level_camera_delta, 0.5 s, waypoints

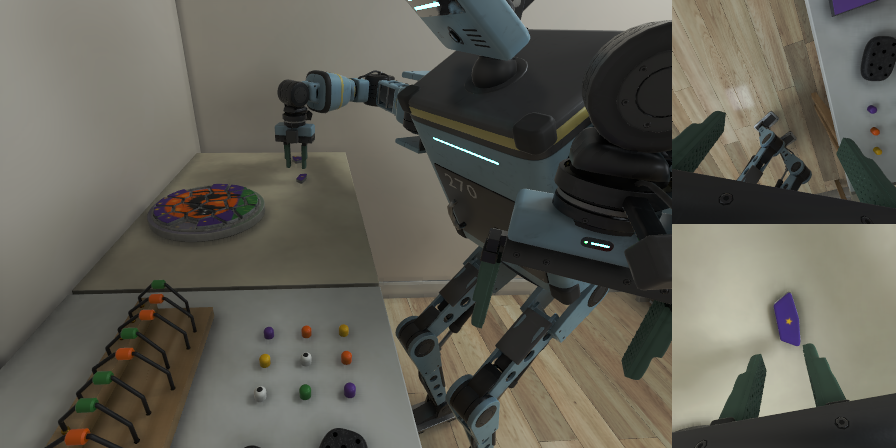R -118 377 1084, 0 100 0, 99 0 -16, 38. L 194 237 237, 0 100 0, -88 0 47, 110. Base. Camera 439, 1 48 88, 100 -1 0

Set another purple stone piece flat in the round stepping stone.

R510508521501506500500 L500501500500500500500 B500500500
